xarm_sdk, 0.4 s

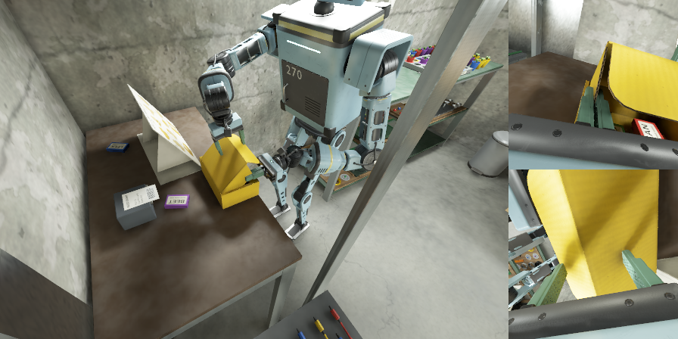R 477 31 166, -19 2 -98, 97 -15 -19, 86. L 492 156 109, 99 -11 -5, -11 -99 4, 2. Base. Camera 841 641 719, -45 -57 -69, -80 60 2
right.set_servo_cartesian([477.0, 31.5, 165.6, -169.1, 0.2, 81.3])
right.set_gripper_position(663)
left.set_servo_cartesian([492.3, 156.2, 109.3, 142.6, -86.2, 31.1])
left.set_gripper_position(17)
base.move(0.0, 0.0, 0.0)

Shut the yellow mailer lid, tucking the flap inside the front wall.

right.set_servo_cartesian([474.9, 31.2, 157.5, -170.6, -0.1, 81.2])
right.set_gripper_position(664)
left.set_servo_cartesian([480.7, 159.3, 110.3, 149.0, -86.5, 23.9])
left.set_gripper_position(187)
base.move(0.1, -0.2, 0.0)
